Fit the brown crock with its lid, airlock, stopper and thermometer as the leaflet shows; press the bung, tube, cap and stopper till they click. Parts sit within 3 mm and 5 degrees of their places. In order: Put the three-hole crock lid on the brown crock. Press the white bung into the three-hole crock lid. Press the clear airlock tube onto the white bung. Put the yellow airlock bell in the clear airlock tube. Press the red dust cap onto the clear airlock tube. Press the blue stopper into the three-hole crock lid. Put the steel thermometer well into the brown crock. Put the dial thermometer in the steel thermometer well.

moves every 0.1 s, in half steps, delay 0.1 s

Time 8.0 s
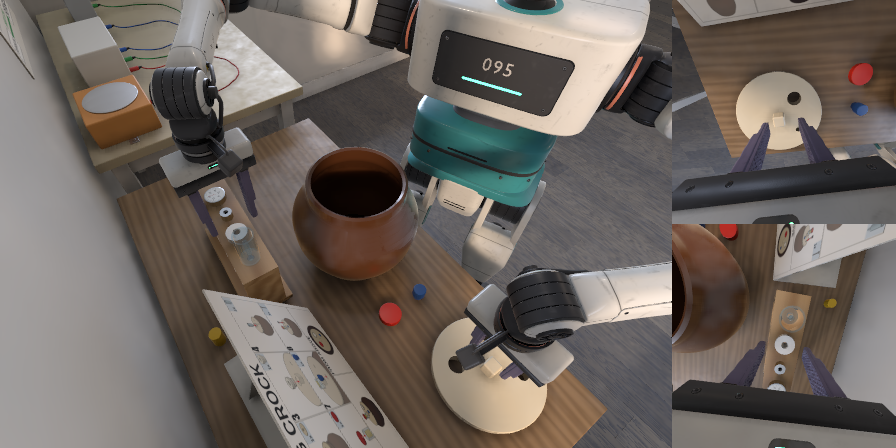C554 R449641351500600500417500445068e450567426 L562665296514599510441500581052e625581296

hold
hold
hold
L510512499
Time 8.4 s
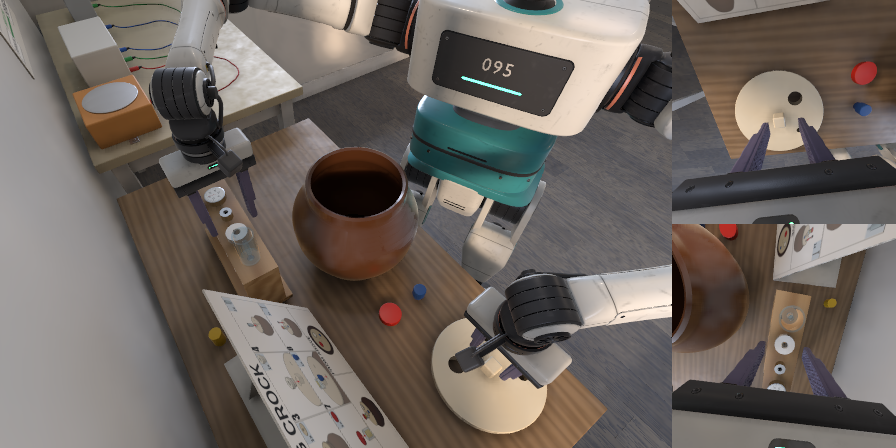C554 R448641351500600500417500445068e450567426 L562667296514599510441500581052e625582296

L523526499
L523536499
L512542498
L504542499
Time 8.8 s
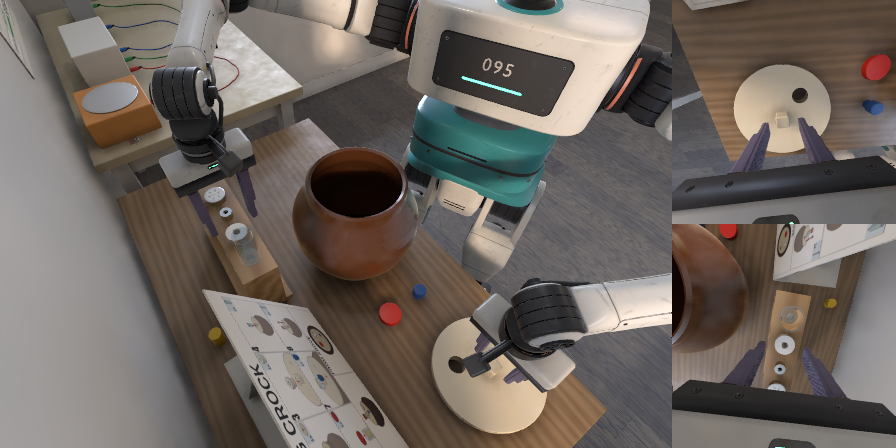C554 R449641351500600500417500445068e450567426 L566673296514599510441500581052e628584296

L502534499
L501520502
hold
hold
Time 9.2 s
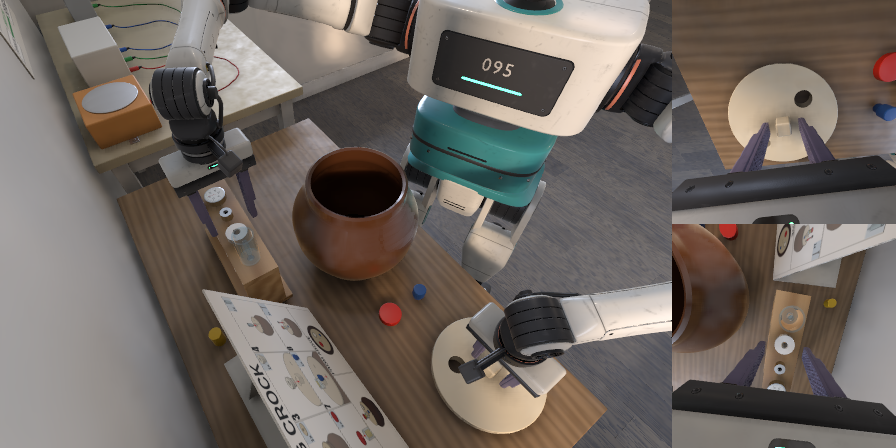C554 R448641351500600500417500445068e450567426 L566679296514598510441500581052e627587296

L499500498500500500460
L499500498500500500460
L500500500500500500460
L501500502500500500460
